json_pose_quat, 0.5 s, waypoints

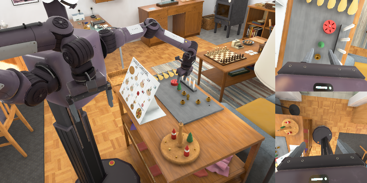R 292 -163 1242, 0 0 -100, -50 -87 0, 110. L 341 658 890, -23 13 -96, 50 87 0, 50. Base. Camera 690 -515 1651, -43 70 -57, 88 47 -9
{"right": {"position": [0.292, -0.163, 1.242], "rotation": [0.002, 0.966, -0.258, 0.000], "gripper": 0.110}, "left": {"position": [0.341, 0.658, 0.890], "rotation": [0.129, -0.257, -0.957, -0.032], "gripper": 0.050}, "base": [0.000, 0.000, 0.000]}

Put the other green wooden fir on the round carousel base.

{"left": {"position": [0.322, 0.669, 0.806]}, "base": [0.000, 0.000, -0.001]}
